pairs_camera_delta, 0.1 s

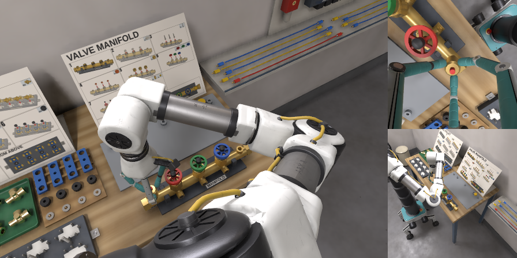R -115 163 719, 4 59 81, -69 60 -41, 25, tips 0 -19 199, 18 7 199, -15 12 199. Base. Camera 769, -3 -59 -81

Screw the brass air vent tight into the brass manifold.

position x=+0 y=+0 z=-1 rotation rx=+0.1 ry=+3.8 rz=+5.3 grip=-15 thumb thumb_x=+0 thumb_y=+15 thumb_z=-5 index index_x=-25 index_y=-2 index_z=-8 middle middle_x=+14 middle_y=-20 middle_z=-7 | base forward=+0 left=+0 turn_left=+0.0
